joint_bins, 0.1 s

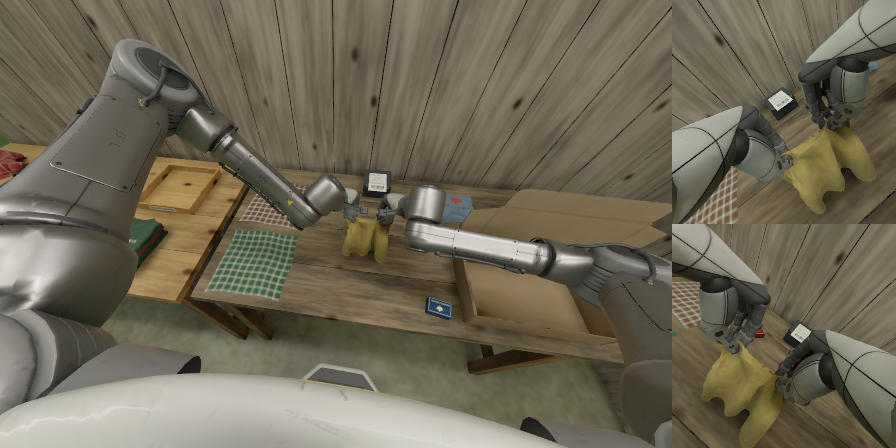R joints 50 45 -72 119 25 -69 81, 597 -70 174, -2 14 -99, 98 18 0, 0, tips 19 51 131, 25 65 136, 6 62 135, -12 56 131. L joints 93 40 -124 116 20 -48 130, 596 26 176, -2 -14 -99, -99 17 0, 0, tips 19 -49 131, 18 -64 135, 5 -61 134, -11 -59 131. Torso joints 845. Base. Head 9 52. Camera 132 11 737, 61 9 -79, 15 -99 0

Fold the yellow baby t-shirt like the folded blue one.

126 128 128 130 124 128 129 0 128 128 128 128 128 128 128 128 128 128 128 128 127 128 128 129 127 126 129 1 128 128 128 128 128 128 128 128 128 128 128 128 128 128 128 128 128 128
